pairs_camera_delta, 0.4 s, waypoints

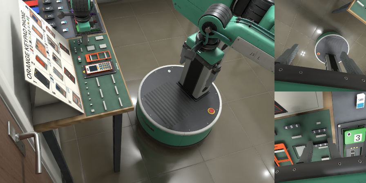R -251 -251 1245, -8 58 81, -30 -79 53, 37. L 193 -67 861, -7 59 81, -61 -67 43, 110. Base. Camera 893, 7 -59 -81

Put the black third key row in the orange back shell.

R: position x=+8 y=-3 z=-21 rotation rx=+0.0 ry=-0.1 rz=+0.0 grip=-2 | L: position x=+0 y=+0 z=+0 rotation rx=+0.0 ry=-0.1 rz=+0.0 | base forward=+0 left=+0 turn_left=+0.0
